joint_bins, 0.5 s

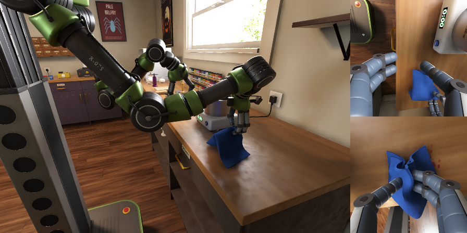R joints 11 31 82 -137 111 -79, 633 -260 963, 0 0 -100, -9 -100 0, 10, tips 0 -16 145, 12 12 146, -12 11 146. L joints -41 15 120 -30 -92 -153, 494 -48 1049, 18 -1 -98, 98 -2 18, 38, tips 0 28 145, 12 -27 147, -12 -27 146. Torso joints 650. Camera 232 -733 1257, 29 88 -38, 95 -32 -2

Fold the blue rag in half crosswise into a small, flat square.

119 132 136 143 128 148 0 128 128 128 128 128 128 128 128 128 128 128 128 128 128 128 77 128 128 128 128 128 128 128 128 128 128
